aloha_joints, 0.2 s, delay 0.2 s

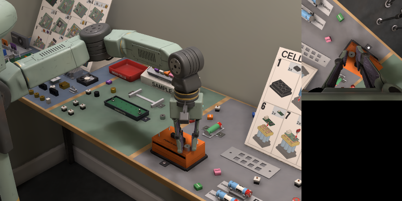R joints 25 98 84 91 82 96 47, 408 -517 75, 0 0 -100, -30 96 0, 23. Torso joints 564. Base. Camera -648 -953 856, 78 40 -49, 43 -90 -5
[0.433, 1.716, 1.464, 1.580, 1.427, 1.677, 0.812, 0.20, 0.564, 0.000, 0.000, 0.000]

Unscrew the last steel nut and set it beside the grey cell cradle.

[0.437, 1.679, 1.427, 1.581, 1.462, 1.711, 1.760, 0.20, 0.563, 0.000, 0.000, 0.000]
